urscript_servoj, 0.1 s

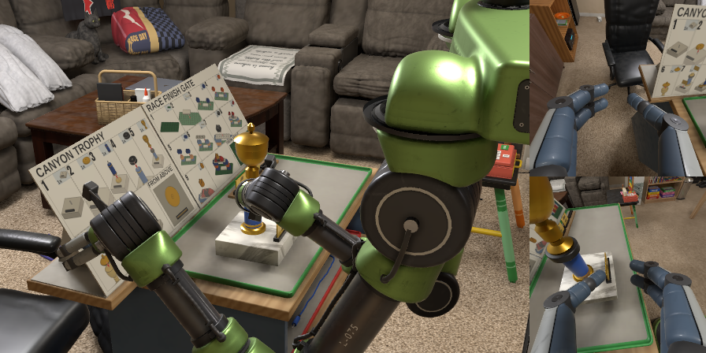R joints -23 0 129 -60 -93 159, 441 -283 961, -6 -84 -53, -100 6 2, 33, tips 0 -26 145, 12 25 147, -12 25 146. L joints 0 17 123 48 -91 82, 646 120 1030, 80 -15 -58, -18 -98 0, 26, tips 0 22 145, 12 -21 146, -12 -21 146. Torso joints 526. Base. Camera -16 938 1614, 34 -85 -41, -93 -37 -1
servoj([-0.4071, 0.0077, 2.2523, -1.0444, -1.6253, 2.7681]) # right
rq_move(187) # right
set_thumb([0.000, -0.026, 0.145]) # right
set_index([0.012, 0.025, 0.147]) # right
set_middle([-0.012, 0.025, 0.146]) # right
servoj([0.0015, 0.3021, 2.1415, 0.8401, -1.5826, 1.4350]) # left
rq_move(203) # left
set_thumb([0.000, 0.022, 0.145]) # left
set_index([0.012, -0.021, 0.146]) # left
set_middle([-0.012, -0.021, 0.146]) # left
set_torso([0.526])
set_base([0.000, 0.000, 0.0000])

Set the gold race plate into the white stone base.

servoj([-0.4305, 0.0253, 2.3234, -1.0686, -1.6910, 2.6982]) # right
rq_move(188) # right
set_index([0.012, 0.025, 0.146]) # right
rq_move(202) # left
set_index([0.012, -0.022, 0.146]) # left
